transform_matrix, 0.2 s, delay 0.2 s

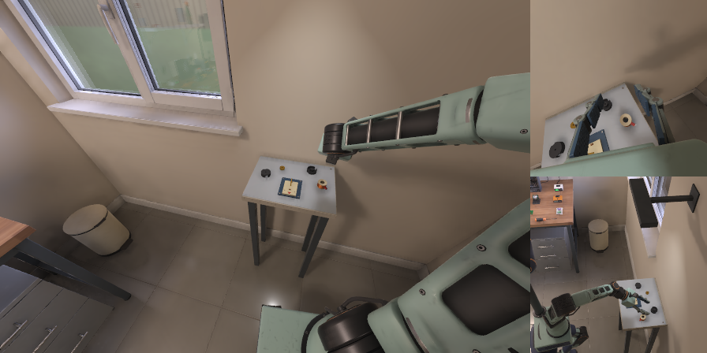R 595 -51 184, 73 -26 -63, -34 -94 -1, 70. Base. Camera 2 145 585, 73 9 -68, 13 -99 0
matrix: 0.592 -0.336 0.733 0.595 -0.218 -0.942 -0.256 -0.051 0.776 -0.008 -0.630 0.184; gripper: 0.070
base: 0.000 0.000 0.000

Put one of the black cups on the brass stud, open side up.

matrix: 0.591 -0.336 0.734 0.639 -0.211 -0.942 -0.261 -0.020 0.779 -0.001 -0.627 0.114
